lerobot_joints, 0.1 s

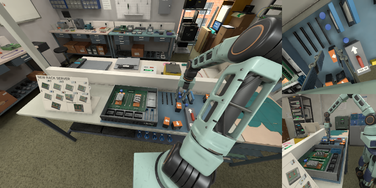R joints 42 35 27 101 -20 49 16, 496 -188 128, 1 0 -100, -38 -92 0, 38. Torso joints 441. Base. Head -1 47. Camera 0 133 697, 68 -1 -73, -2 -100 0
{"j1.pos": 42.1, "j2.pos": 35.0, "j3.pos": 26.5, "j4.pos": 100.7, "j5.pos": -19.8, "j6.pos": 48.7, "j7.pos": 15.9, "grip.pos": 28, "t1.pos": 440.7, "forward.pos": 0.0, "left.pos": 0.0, "turn_left.pos": 0.0, "pan.pos": -1.0, "tilt.pos": 47.0}

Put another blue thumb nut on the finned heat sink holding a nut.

{"j1.pos": 47.0, "j2.pos": 37.1, "j3.pos": 27.6, "j4.pos": 98.8, "j5.pos": -21.7, "j6.pos": 49.5, "j7.pos": 3.5, "grip.pos": 28, "t1.pos": 440.7, "forward.pos": -0.2, "left.pos": -0.1, "turn_left.pos": 0.0, "pan.pos": -1.0, "tilt.pos": 47.0}
